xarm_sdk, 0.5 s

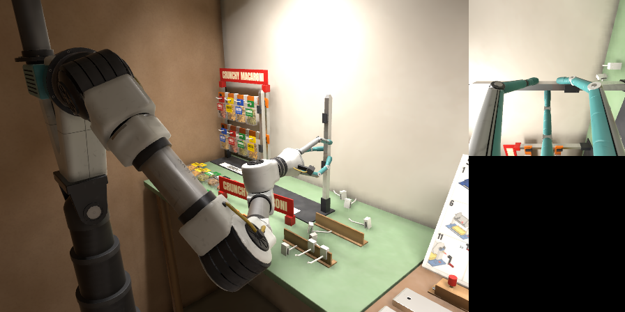R 683 -216 227, 100 0 0, 0 50 -86, 33, tips 0 -27 200, 25 16 200, -9 7 200. Base. Camera -171 -850 572, 58 75 -32, 78 -63 -6
arm.set_servo_cartesian([683.1, -216.1, 227.0, -90.0, 30.1, -90.2])
arm.set_gripper_position(159)
arm.move_thumb(0.0, -27.2, 200.0)
arm.move_index(25.2, 16.3, 199.8)
arm.move_middle(-8.7, 6.7, 199.9)
base.move(0.0, 0.0, 0.0)

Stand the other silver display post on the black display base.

arm.set_servo_cartesian([683.1, -216.2, 215.7, -90.0, 30.1, -90.2])
arm.set_gripper_position(85)
arm.move_thumb(0.0, -25.1, 199.8)
arm.move_index(19.5, 17.8, 198.8)
arm.move_middle(1.6, -0.4, 195.2)
